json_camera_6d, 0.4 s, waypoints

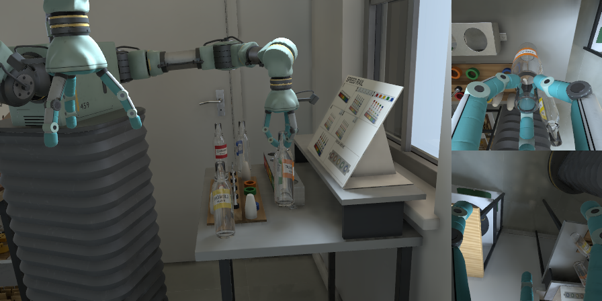R -238 -41 651, 7 96 27, 34 -28 90, 142, tips 0 -82 147, 71 41 147, -71 41 147. L 163 -26 1082, 7 96 26, 50 19 -84, 21, tips 0 19 146, 16 -9 147, -16 -9 146. Base. Camera 516, -7 -96 -27
{"right": {"position": [-0.238, -0.041, 0.651], "rotation": [-0.937, -0.029, 0.347, 0.341, -0.277, 0.898], "gripper": 0.142, "thumb": [0.000, -0.082, 0.147], "index": [0.071, 0.041, 0.147], "middle": [-0.071, 0.041, 0.147]}, "left": {"position": [0.163, -0.026, 1.082], "rotation": [0.864, -0.193, 0.466, 0.499, 0.195, -0.844], "gripper": 0.021, "thumb": [0.000, 0.019, 0.146], "index": [0.016, -0.009, 0.147], "middle": [-0.016, -0.009, 0.146]}, "base": [0.000, 0.000, 0.000]}

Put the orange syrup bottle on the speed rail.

{"right": {"position": [-0.238, -0.042, 0.652], "rotation": [-0.937, -0.028, 0.348, 0.342, -0.275, 0.899], "gripper": 0.142, "thumb": [0.000, -0.082, 0.147], "index": [0.071, 0.041, 0.147], "middle": [-0.071, 0.041, 0.147]}, "left": {"position": [0.116, -0.086, 1.177], "rotation": [0.293, -0.271, 0.917, 0.954, 0.014, -0.300], "gripper": 0.006, "thumb": [0.000, 0.006, 0.141], "index": [-0.001, 0.001, 0.138], "middle": [-0.001, 0.000, 0.138]}, "base": [0.000, 0.000, 0.000]}
